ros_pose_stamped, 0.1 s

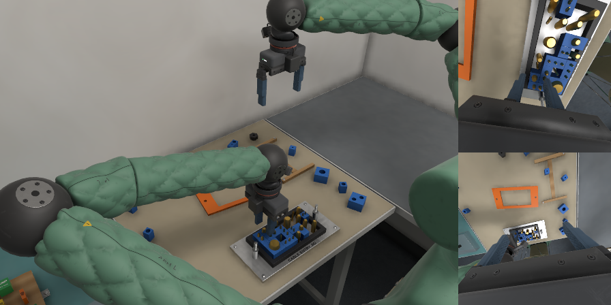R 632 -108 1143, 0 0 -100, 0 -100 0, 110. L 497 45 867, 0 0 -100, -100 0 0, 37. Camera -22 534 1653, 64 -47 -61, -60 -80 -1
right_pose: {position: {x: 0.6324, y: -0.1081, z: 1.1427}, orientation: {x: 1.000, y: 0.000, z: -0.001, w: 0.000}}
right_gripper: {position: 0.1100}
left_pose: {position: {x: 0.4973, y: 0.0451, z: 0.8668}, orientation: {x: -0.706, y: 0.708, z: 0.000, w: 0.001}}
left_gripper: {position: 0.0367}

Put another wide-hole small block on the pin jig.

right_pose: {position: {x: 0.6326, y: -0.1079, z: 1.1426}, orientation: {x: 1.000, y: 0.000, z: -0.001, w: 0.000}}
left_pose: {position: {x: 0.4980, y: 0.0459, z: 0.8677}, orientation: {x: -0.706, y: 0.708, z: -0.001, w: 0.001}}
